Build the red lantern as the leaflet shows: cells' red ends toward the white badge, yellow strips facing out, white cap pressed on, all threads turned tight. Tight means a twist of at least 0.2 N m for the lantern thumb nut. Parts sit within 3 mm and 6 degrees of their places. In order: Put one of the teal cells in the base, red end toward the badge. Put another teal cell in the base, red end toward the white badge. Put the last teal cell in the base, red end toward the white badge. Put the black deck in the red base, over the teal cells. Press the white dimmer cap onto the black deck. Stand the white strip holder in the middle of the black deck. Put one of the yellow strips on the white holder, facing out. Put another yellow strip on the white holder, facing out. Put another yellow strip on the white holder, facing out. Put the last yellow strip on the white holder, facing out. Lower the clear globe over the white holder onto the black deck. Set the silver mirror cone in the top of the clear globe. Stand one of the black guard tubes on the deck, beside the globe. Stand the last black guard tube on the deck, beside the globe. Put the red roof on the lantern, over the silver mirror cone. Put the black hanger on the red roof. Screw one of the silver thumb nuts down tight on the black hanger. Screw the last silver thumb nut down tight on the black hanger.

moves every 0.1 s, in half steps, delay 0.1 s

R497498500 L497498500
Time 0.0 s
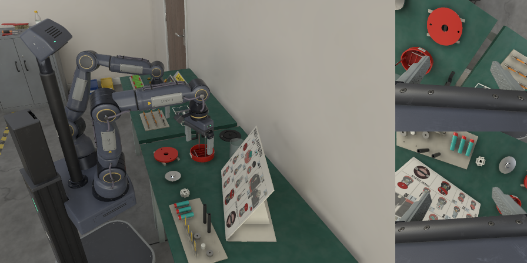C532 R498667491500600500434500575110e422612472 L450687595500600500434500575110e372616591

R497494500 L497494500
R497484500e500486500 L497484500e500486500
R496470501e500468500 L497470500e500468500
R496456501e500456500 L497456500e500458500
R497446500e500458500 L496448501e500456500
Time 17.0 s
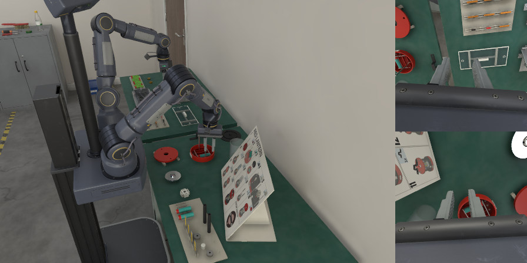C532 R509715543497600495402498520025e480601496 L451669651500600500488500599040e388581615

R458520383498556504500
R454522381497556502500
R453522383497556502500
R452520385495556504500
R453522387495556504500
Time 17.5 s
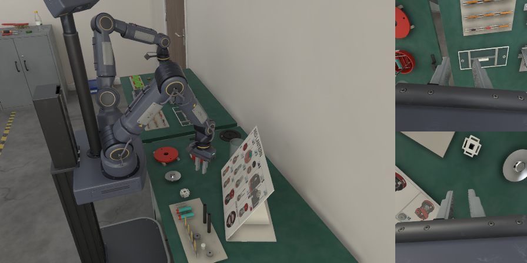C532 R499720515493600496423497563025e474596485 L451669651500600500488500599040e388581615

R454526384494556502500
R458530393494550502500
R461532404494546502500
R472530434495532504500
R485526464497518502500
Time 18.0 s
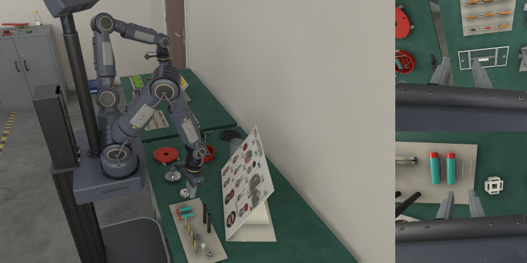C532 R488728486489599496462499592025e472595475 L451669651500600500488500599040e388581615

R493516485
hold
hold
hold
hold
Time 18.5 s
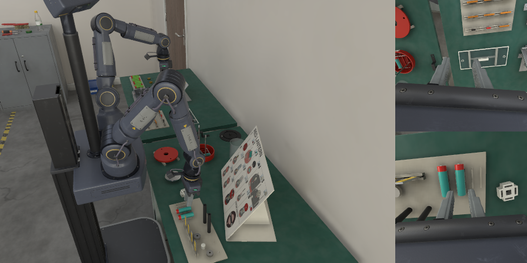C532 R486731481487599496469500595025e475598474 L451669651500600500488500599040e388581615

hold
hold
R498500501
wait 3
R499522498
R499544498502500499500
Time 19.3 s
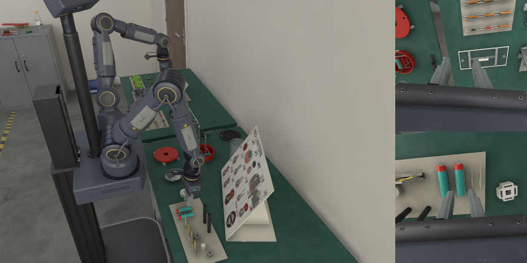C532 R486732481487599496469500595025e475598475 L451669651500600500488500599040e388581615

R499546498
R499530498
R497516500
hold
hold
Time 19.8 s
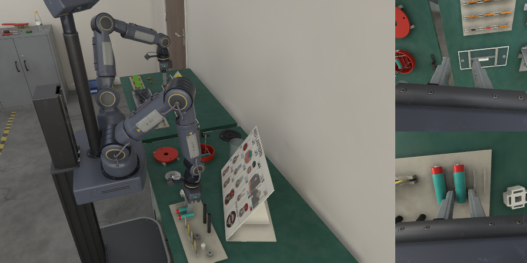C532 R486741481488599496469500595025e483605477 L451669651500600500488500599040e388581615

R499498498500500500475
hold
hold
hold
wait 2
R498476514
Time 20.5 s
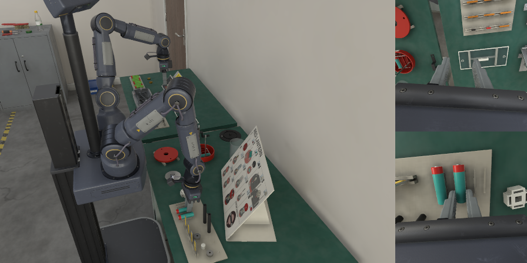C532 R486741481487599496469500595017e483605477 L451669651500600500488500599040e388581615

R498452534
R501442570498500501500
R502446602
R504448620500500503500
R503454622500500503500
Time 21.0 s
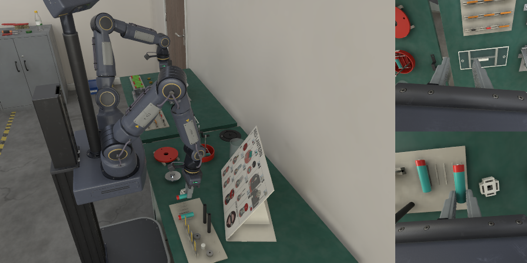C532 R486730495487599495469500595017e475597484 L451669651500600500488500599040e388581615

R503458622500500503500
R502458624500500503500e492496549
R503458626501500504500e494500548
R503460622e496504551
R503460622501500502500
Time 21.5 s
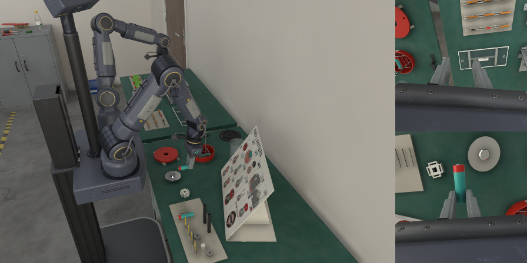C532 R487718529484599494469501595017e471594499 L451669651500600500488500599040e388581615

R503458626500500503500
R508458625
R514458623500500503500
R521458623
R532462617502500503500
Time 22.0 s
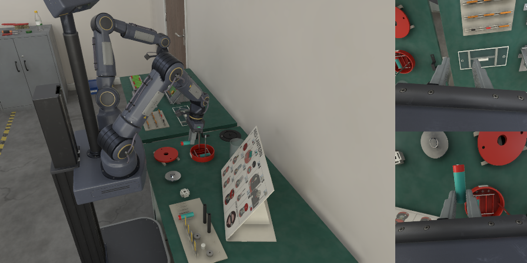C532 R489707562482598493469501595017e470597515 L451669651500600500488500599040e388581615

R553482598502500503500
R572512574501500502500
R560562545
R539604521
R520622507
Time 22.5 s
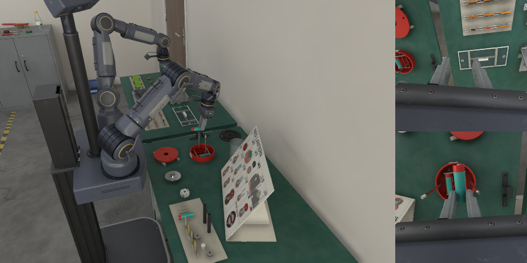C532 R502708586479598493469500595017e477613532 L451669651500600500488500599040e388581615

R511618501
R506590498
R502560496
R500526497
R498510497500500500500
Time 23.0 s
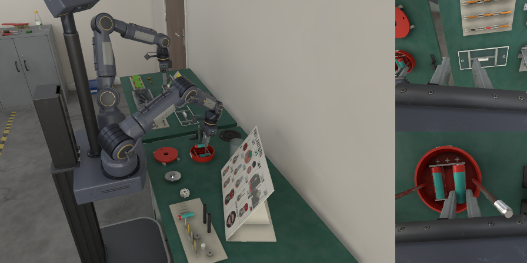C532 R506734588480598494469500595017e482630538 L451669651500600500488500599040e388581615

hold
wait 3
R499498496
hold
hold
hold
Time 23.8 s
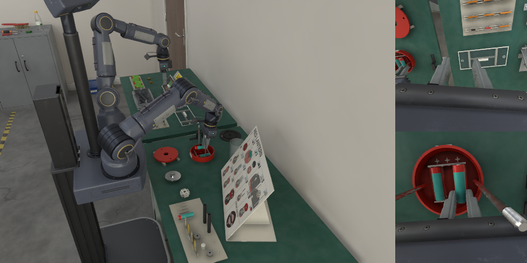C532 R505736587480598494469500595017e483631539 L451669651500600500488500599040e388581615

R499502498
R499508498
R498510497
R498508497
R502504499
R504502499
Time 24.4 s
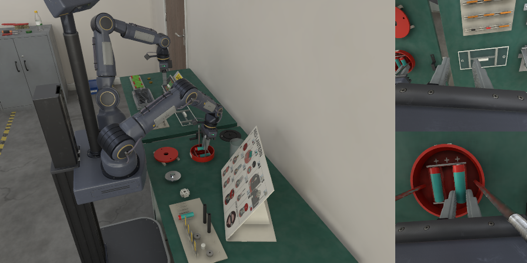C532 R505737587480598494469500595017e483632539 L451669651500600500488500599040e388581615

R502500499500500497500
R499498498502500493500
R499498498504500492500
R499500498504500492500
R499500498502500493500
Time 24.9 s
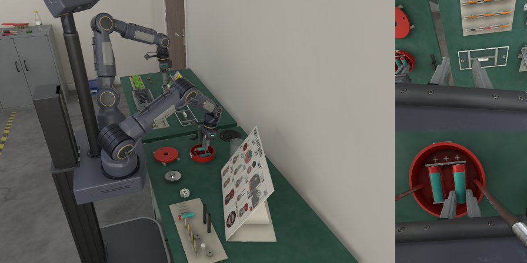C532 R506738587483598495469500595017e482631539 L451669651500600500488500599040e388581615

R498498497502500493500
hold
hold
hold
R499506498
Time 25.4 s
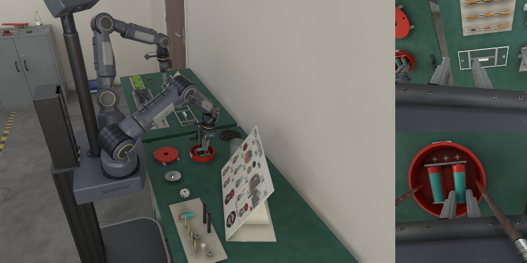C532 R506738587488599496469499595017e481629539 L451669651500600500488500599040e388581615

R499512498
R498510497
hold
hold
hold
R499498498500500500510
